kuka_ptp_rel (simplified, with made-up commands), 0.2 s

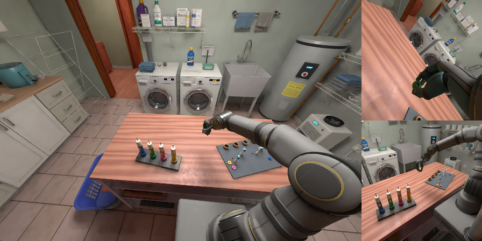R joints 71 21 83 118 -35 26 16, 493 58 204, 0 -1 -100, 97 26 0, 16, tips 13 24 105, 20 53 105, 5 52 105. Torso joints 587. Base. Camera 22 166 724, 73 6 -68, 9 -100 0

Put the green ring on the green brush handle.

PTP_REL {A1 -11.21, A2 -3.07, A3 -4.18, A4 -2.14, A5 -0.24, A6 1.78, A7 6.84}
GRIP(1.7)
